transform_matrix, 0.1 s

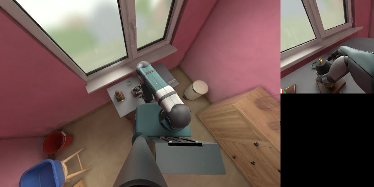R 402 218 95, 30 78 -55, 94 -35 0, 37, tips 16 10 124, 15 81 126, 6 44 72. Camera -4 174 1023, 36 0 -93, 1 -100 0
matrix: 0.192 0.935 0.298 0.402 0.511 -0.354 0.783 0.218 0.838 0.002 -0.546 0.095; gripper: 0.037; thumb: 0.016 0.010 0.124; index: 0.015 0.081 0.126; middle: 0.006 0.044 0.072

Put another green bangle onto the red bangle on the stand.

matrix: 0.193 0.935 0.299 0.402 0.513 -0.356 0.781 0.218 0.836 0.002 -0.548 0.084; gripper: 0.036; thumb: 0.016 0.011 0.124; index: 0.015 0.080 0.126
